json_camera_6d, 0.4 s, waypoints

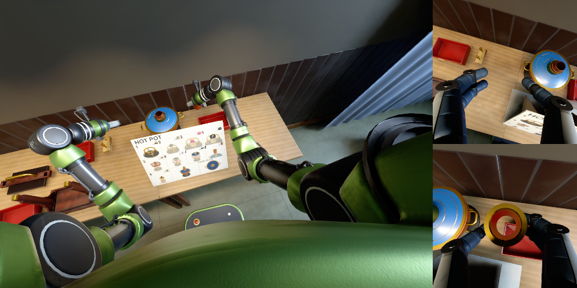R -104 -225 881, -27 -8 96, 87 -45 21, 41, tips 0 -29 144, 12 30 146, -12 30 146. L -453 -62 682, -27 -9 96, 88 -43 21, 58, tips 0 38 146, 12 -37 147, -12 -37 147. Base. Camera 907, 0 -44 -90
{"right": {"position": [-0.104, -0.225, 0.881], "rotation": [-0.419, -0.888, -0.187, 0.867, -0.453, 0.206], "gripper": 0.041, "thumb": [0.000, -0.029, 0.144], "index": [0.012, 0.030, 0.146], "middle": [-0.012, 0.030, 0.146]}, "left": {"position": [-0.453, -0.062, 0.682], "rotation": [-0.389, -0.900, -0.195, 0.881, -0.425, 0.206], "gripper": 0.058, "thumb": [0.000, 0.038, 0.146], "index": [0.012, -0.037, 0.147], "middle": [-0.012, -0.037, 0.147]}, "base": [0.000, 0.000, 0.000]}

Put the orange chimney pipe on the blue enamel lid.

{"right": {"position": [-0.263, -0.200, 0.824], "rotation": [-0.533, -0.820, -0.210, 0.777, -0.573, 0.263], "gripper": 0.027, "thumb": [0.000, -0.014, 0.141], "index": [0.012, 0.016, 0.143], "middle": [-0.012, 0.018, 0.143]}, "left": {"position": [-0.453, -0.062, 0.682], "rotation": [-0.389, -0.901, -0.195, 0.881, -0.425, 0.206], "gripper": 0.058, "thumb": [0.000, 0.038, 0.145], "index": [0.012, -0.037, 0.147], "middle": [-0.012, -0.037, 0.147]}, "base": [0.000, 0.000, 0.000]}
